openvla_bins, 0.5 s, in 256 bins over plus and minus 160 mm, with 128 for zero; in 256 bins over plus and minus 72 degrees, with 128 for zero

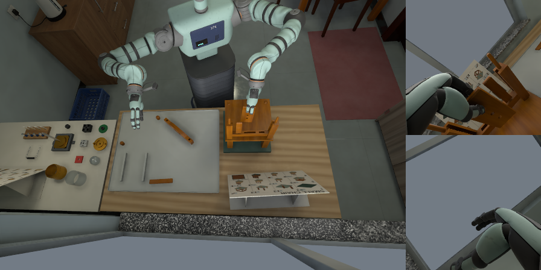R -261 -52 850, 2 90 44, 4 44 -90, 72, tips 13 -3 104, 18 82 106, 4 81 105. L 208 -115 934, 7 44 90, 14 -89 42, 3, tips 14 -31 104, 18 -47 105, 4 -47 105. Base. Camera 2007, -12 -37 -92

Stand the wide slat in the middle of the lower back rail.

128 128 128 128 128 128 227 128 128 128 128 128 128 128 128 128 140 168 122 134 128 117 0 128 128 128 128 128 128 128 128 128 128 128 128
